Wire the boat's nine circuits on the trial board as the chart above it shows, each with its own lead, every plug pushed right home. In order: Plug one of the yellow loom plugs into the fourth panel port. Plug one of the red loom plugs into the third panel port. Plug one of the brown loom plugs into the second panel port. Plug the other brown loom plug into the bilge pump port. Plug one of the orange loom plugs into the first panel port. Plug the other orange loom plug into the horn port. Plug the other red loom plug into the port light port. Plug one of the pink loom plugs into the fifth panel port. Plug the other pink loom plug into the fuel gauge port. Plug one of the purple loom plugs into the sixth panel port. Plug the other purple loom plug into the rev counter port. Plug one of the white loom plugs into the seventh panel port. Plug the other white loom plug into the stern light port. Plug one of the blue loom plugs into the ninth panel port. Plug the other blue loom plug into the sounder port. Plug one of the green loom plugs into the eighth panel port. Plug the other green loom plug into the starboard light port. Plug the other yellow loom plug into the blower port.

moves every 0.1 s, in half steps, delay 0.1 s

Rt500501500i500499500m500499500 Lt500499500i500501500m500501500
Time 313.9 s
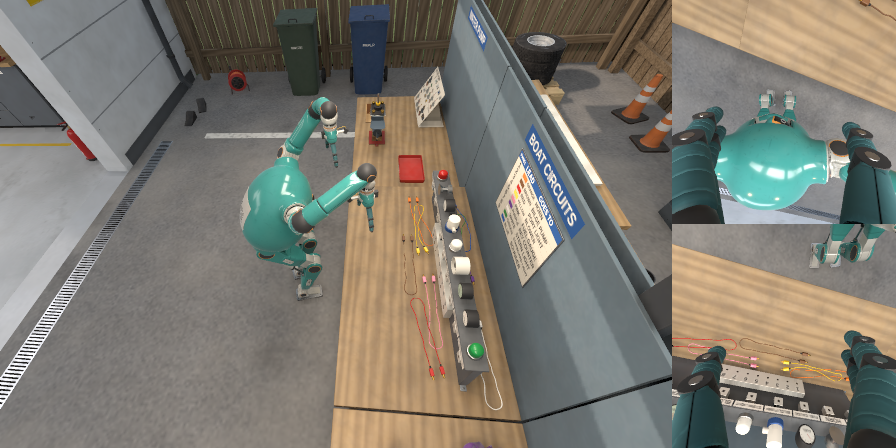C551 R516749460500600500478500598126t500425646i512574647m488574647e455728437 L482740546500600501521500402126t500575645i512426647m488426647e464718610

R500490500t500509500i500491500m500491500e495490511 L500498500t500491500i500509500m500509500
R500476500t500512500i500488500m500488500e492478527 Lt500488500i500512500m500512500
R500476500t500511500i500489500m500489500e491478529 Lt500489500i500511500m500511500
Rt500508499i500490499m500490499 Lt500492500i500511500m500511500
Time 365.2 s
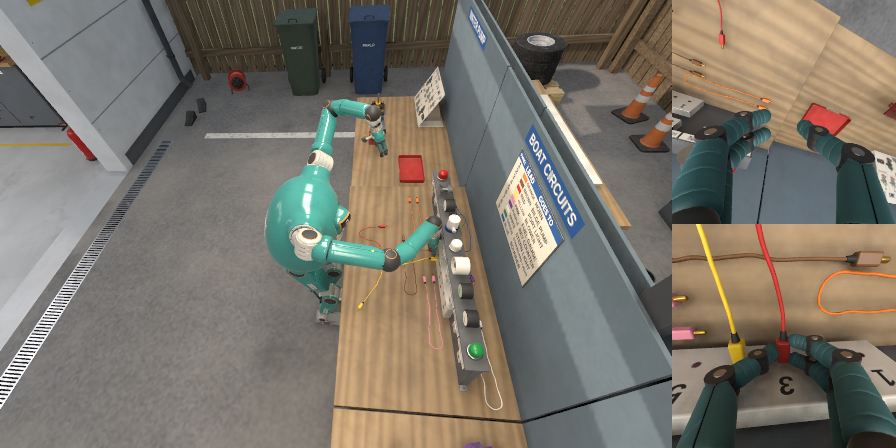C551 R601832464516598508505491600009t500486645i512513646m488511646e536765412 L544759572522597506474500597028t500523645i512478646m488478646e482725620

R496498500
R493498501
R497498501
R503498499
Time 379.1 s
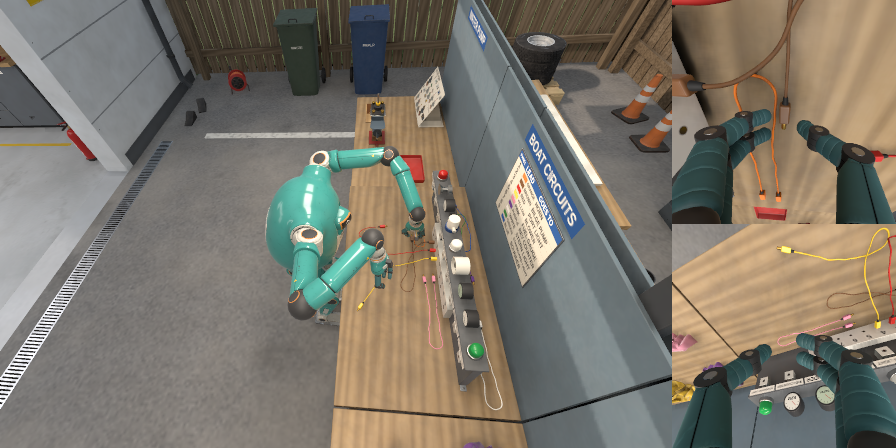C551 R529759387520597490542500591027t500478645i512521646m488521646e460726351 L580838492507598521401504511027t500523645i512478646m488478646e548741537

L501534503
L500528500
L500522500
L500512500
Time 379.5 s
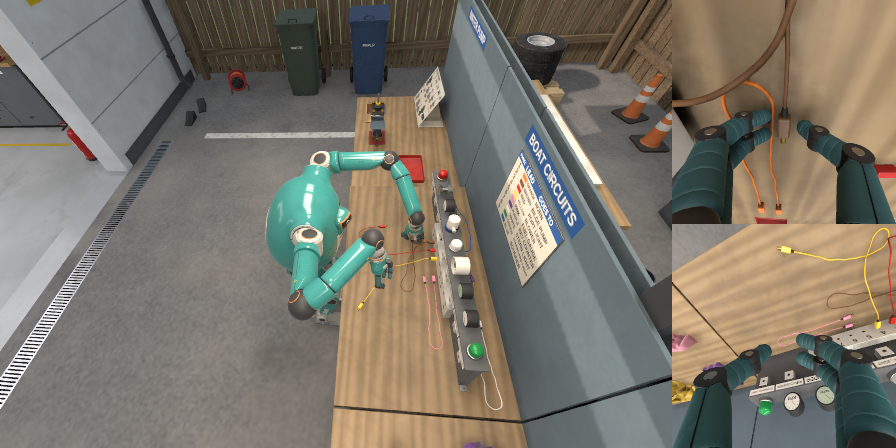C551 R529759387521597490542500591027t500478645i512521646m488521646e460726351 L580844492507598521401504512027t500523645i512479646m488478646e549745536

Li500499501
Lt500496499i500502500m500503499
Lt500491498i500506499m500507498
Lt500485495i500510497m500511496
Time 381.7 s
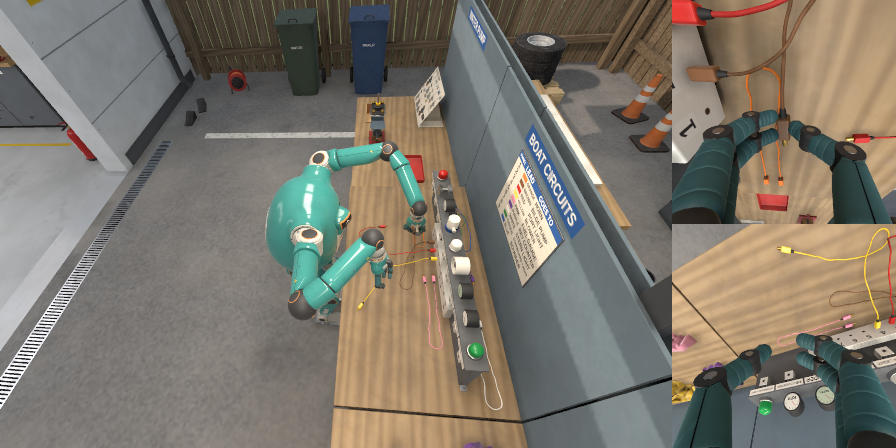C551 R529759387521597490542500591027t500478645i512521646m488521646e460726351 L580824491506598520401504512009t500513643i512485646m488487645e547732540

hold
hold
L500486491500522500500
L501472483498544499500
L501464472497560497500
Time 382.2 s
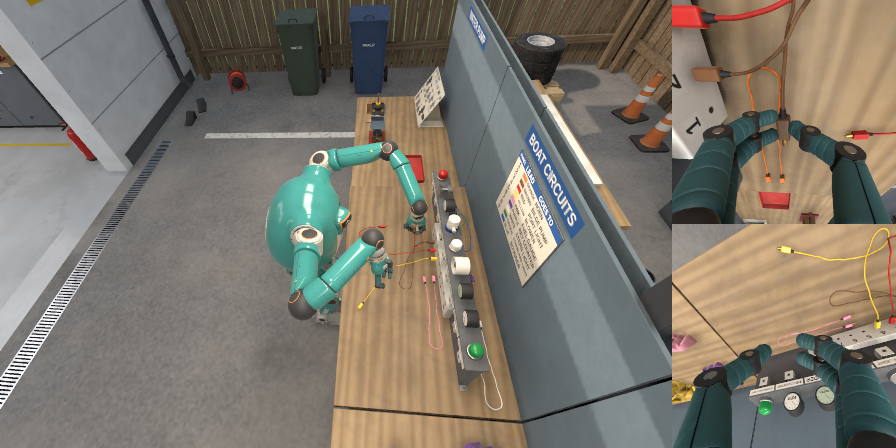C551 R529759387520597490542500591027t500478645i512521646m488521646e460726351 L580822490508598520403504523009t500513643i512485646m488487645e547731540

L501466468499568497500t500484492i500514494m500513494e493478501
L503464464498574499500t500485493i500513495m500512495e495480502
L503466464498576499500t500482492i500515494m500514495e497486507
L503470464498576499500t500480489i500517492m500516493e497492512
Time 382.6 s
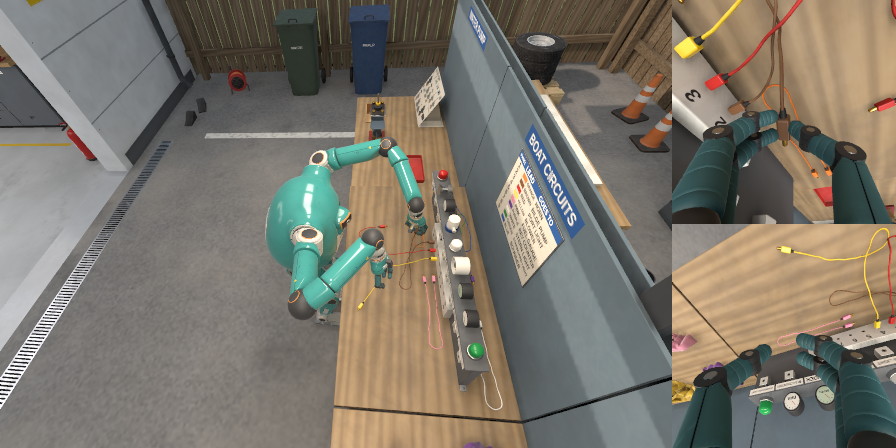C551 R529759387520597491542500591027t500478645i512521646m488521646e460726351 L581815483518598511427505568009t500513643i512486646m488487645e546727541

L505464465496576498500t500478488i500519492m500518492e497492512
L507466464496576498500e499496513
L508472466498574499500t500477488i500520491m500520491e502504510
L515472467498572499500e503510508
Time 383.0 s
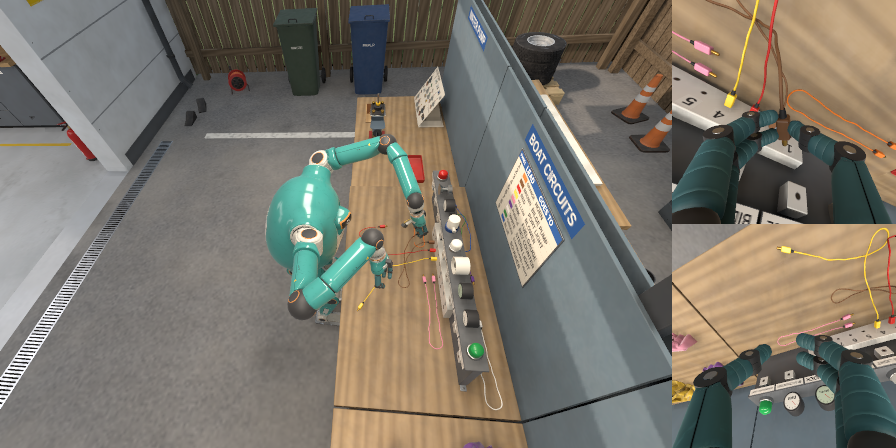C551 R529759387520597490542500591027t500478645i512521646m488521646e460726351 L582808475521598498474507596009t500512643i512486646m488487645e545726543

L522476470496564498500e505512504
L530488481496546498500
L537498490498530499500t500479489i500519492m500518492
L526498496501516498500t500485493i500514495m500513495
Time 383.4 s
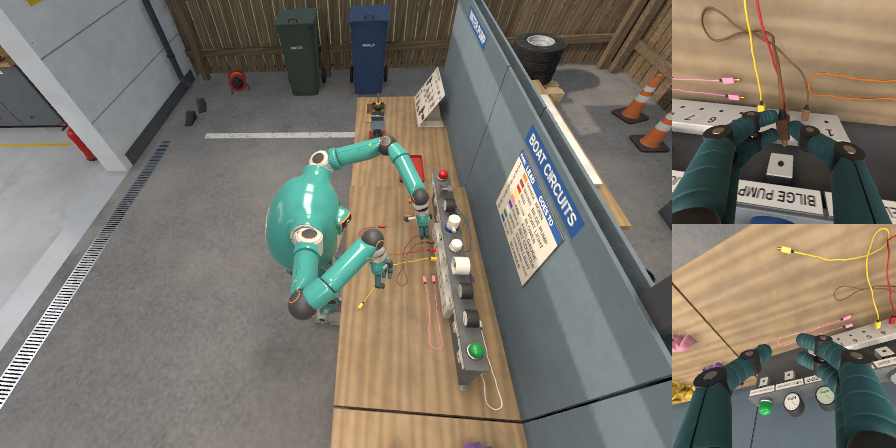C551 R529759387520597490542500591027t500478645i512521646m488521646e460726351 L588804469519597488515509598008t500512643i512486645m488487645e546730543

L509502500
hold
L500500500
hold
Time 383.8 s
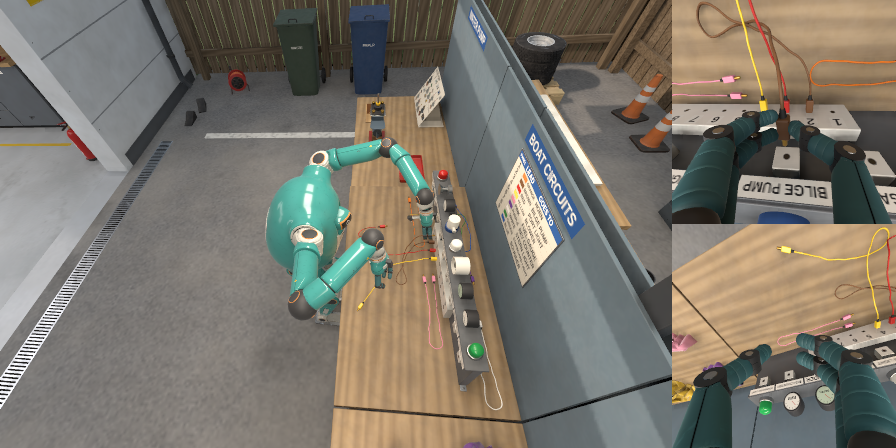C551 R529759387521597490542500591027t500478645i512521646m488521646e460726351 L590804469519597488520508598009t500513643i512485646m488487646e547730543

L509500500499500502500
L516498498500500504500
L524498500500500504500
L527500499
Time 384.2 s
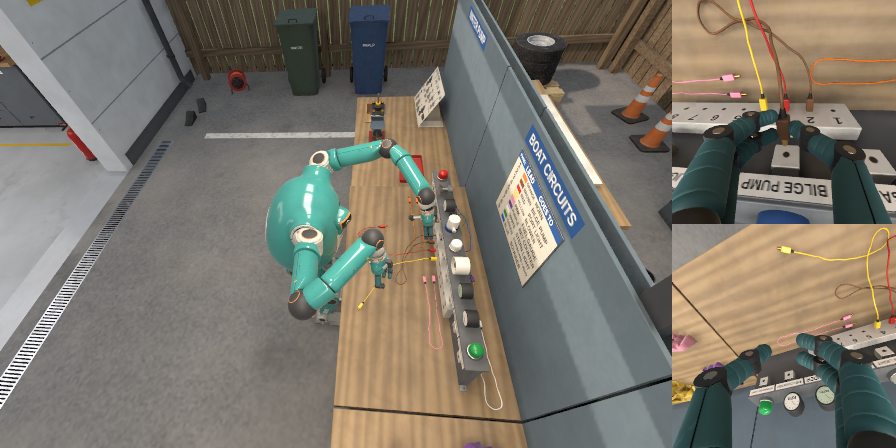C551 R529759387520597490542500591027t500478645i512521646m488521646e460726351 L592803469517598488519509598009t500513643i512485646m488487646e547732541

L525502498
L523500497
L526500496
L534500498t500483492i500516493m500514494
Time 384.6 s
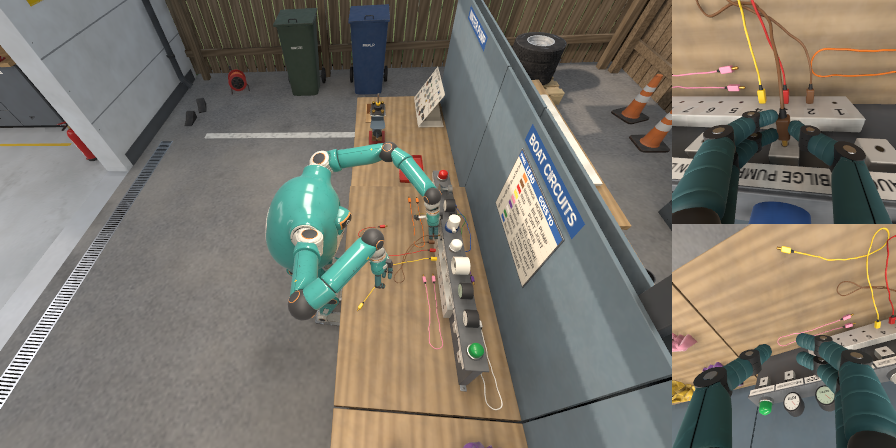C551 R529759387521597490542500591027t500478645i512521646m488521646e460726351 L597803468516598488520509598009t500513643i512485646m488487646e547735538

L537502497t500480490i500518492m500516493
L538502497t500478488i500520491m500518491
L532502497t500477487i500520491m500519491
L528502497
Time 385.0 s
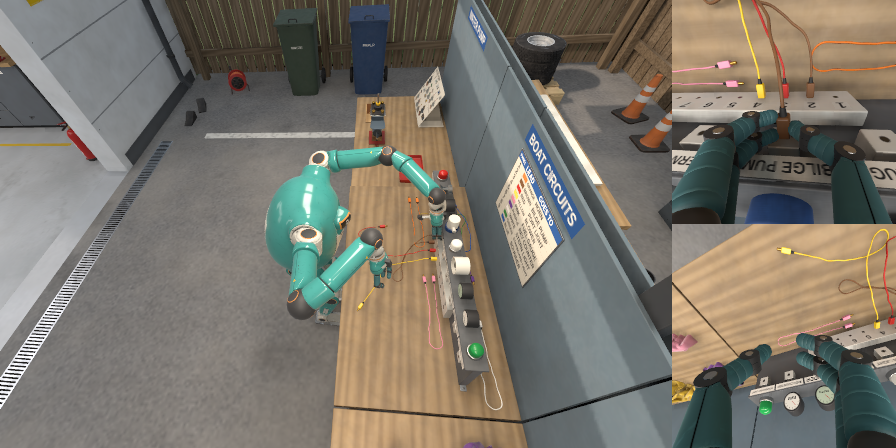C551 R528759388521597490542500591027t500478645i512521646m488521646e460726352 L600803468515598488520509598009t500512643i512486646m488488645e547737535

L516502498
L503502499
L496502500e498486510
L494502499
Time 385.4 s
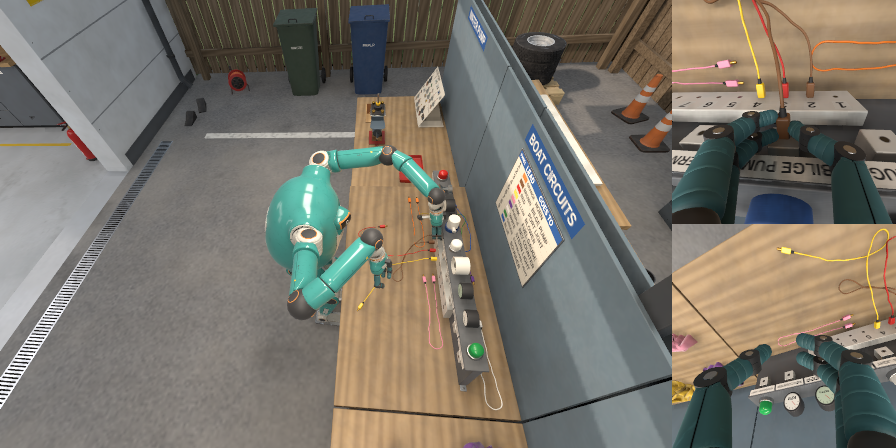C551 R529759387520597490542500591027t500478645i512521646m488521646e460726351 L600803468516598488520509598008t500512643i512486646m488487645e547735537

L498502499
L503502497t500482491i500516493m500516493
L505500498
Lt500480489i500518492m500517492
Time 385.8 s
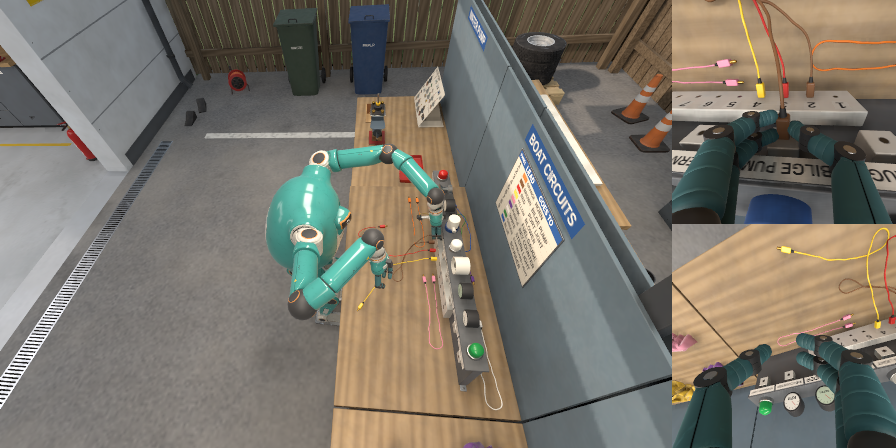C551 R529759387520597490542500591027t500478645i512521646m488521646e460726351 L600803468517598488519509598009t500512643i512486646m488487645e547735536

Lt500477488i500520491m500520491
hold
Lt500482492i500515494m500515494
L501502498t500494497i500505498m500505498
L500500500t500501500i500499500m500499500
L500500500t500502500i500498500m500498500
L496494500500498500500t500503500i500497500m500497500
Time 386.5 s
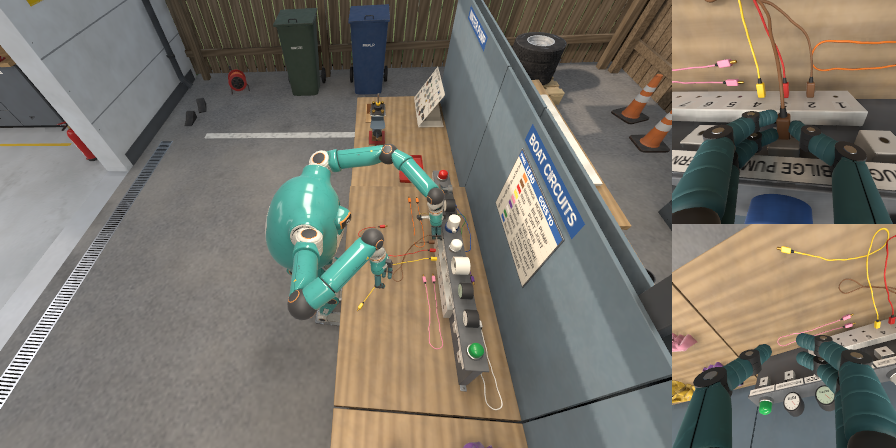C551 R529759387520597490542500591027t500478645i512521646m488521646e460726351 L600803468517598488519509598012t500514643i512484646m488486646e547735537

L469474506500494500500t500504500i500496500m500496500
L444456517500490500500
L441454550502474501500t500503500i500497500m500496500e485438563
L448468587502456501500t500503501m500496500e479438581
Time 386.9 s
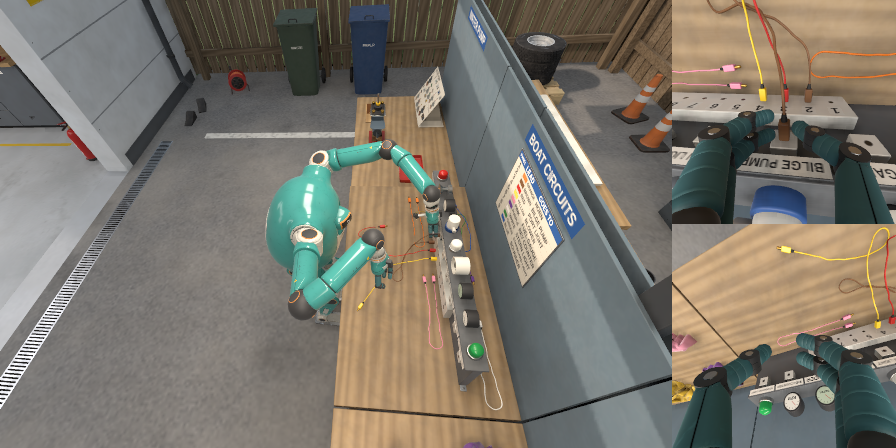C551 R529759387521597491542500591027t500478645i512521646m488521646e460726351 L592797471518598489513509599019t500518643i512480646m488482646e545726545

L472500612502442501500t500504502m500497501e481462588
L493530628502434501500i500499501m500498501e484486585
L501552630503434503500e486502575
L504556629503434503500t500501500e487508569
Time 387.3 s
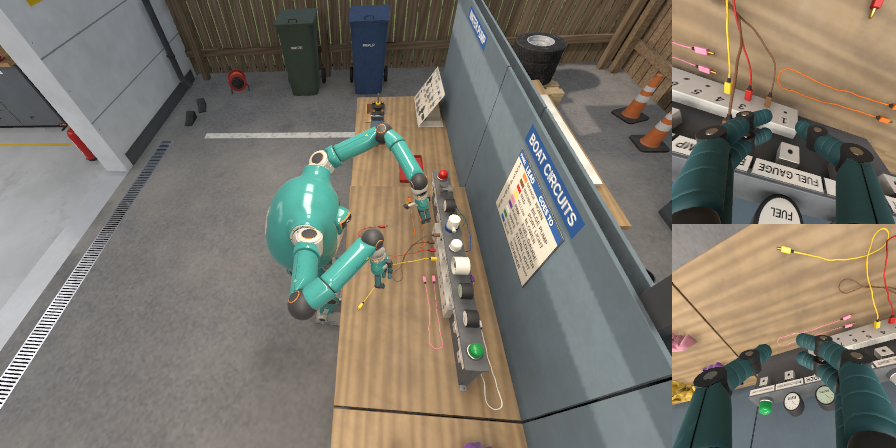C551 R529759387520597491542500591027t500478645i512521646m488521646e460726351 L587799496521598499470508595026t500522645i512479646m488479647e541721564

L504554624503434503500t500501500e485510563
L503558626503432503500e487518560
L506554625502434501500e484518556
L505560627504434502500e483520554
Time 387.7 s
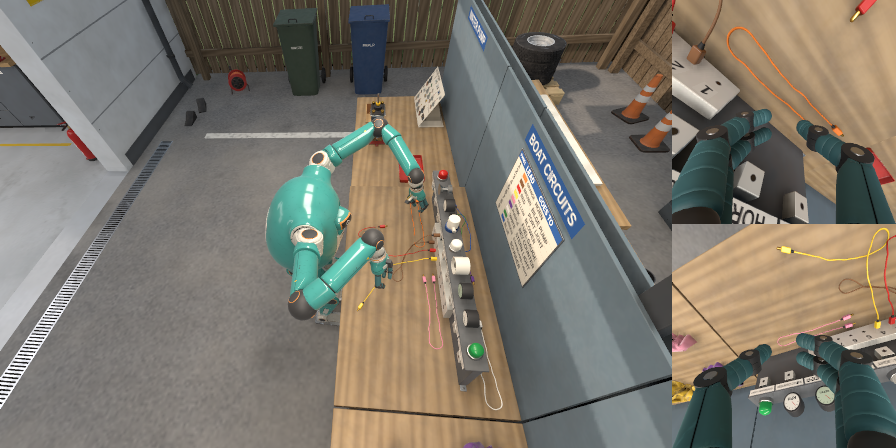C551 R529759387521597491542500591027t500478645i512521646m488521646e460726351 L587811523517598509428506569027t500523645i512478647m488478647e538725577

L503556626504434502500e484524550
L505556622504436502500e487530544
L504558609502442501500e491532535
L504554585503454499500e495526522
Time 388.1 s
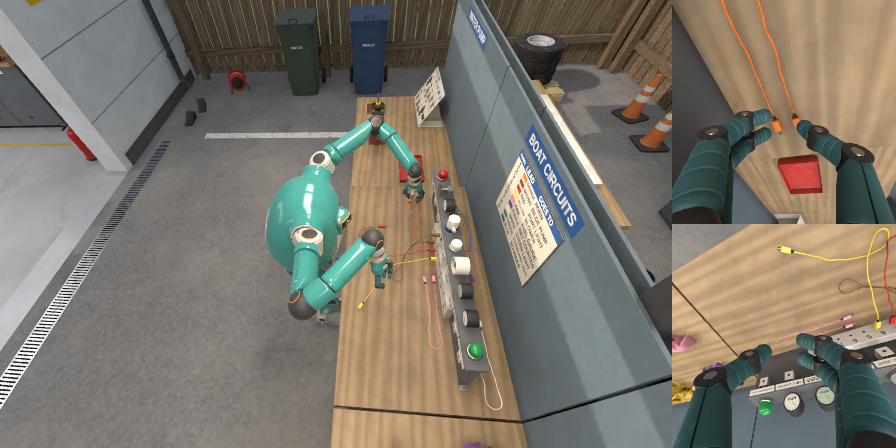C551 R529759387521597491542500591027t500478645i512521646m488521646e460726351 L588823550510598518404504528027t500523645i512478647m488478647e534730587

L501558553502470501500e504528506
L502548521500484500500
L501528503
hold
